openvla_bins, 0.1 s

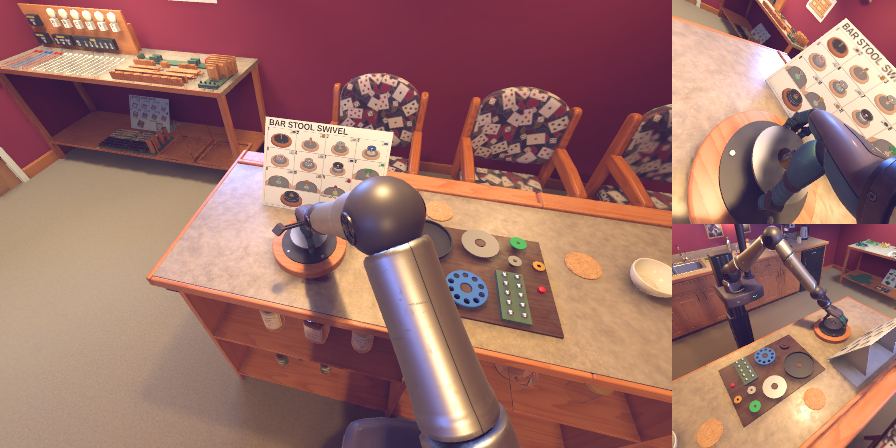R -93 26 942, -5 59 81, -34 -77 54, 96, tips 17 -22 118, 21 95 125, 3 99 123, -13 94 122, -28 113 96. Base. Camera 774, 0 -68 -73

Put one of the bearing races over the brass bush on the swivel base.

128 131 131 124 129 127 235 128 128 128 128 128 128 128 128 128 128 128 128 128 128 128 128 128 128
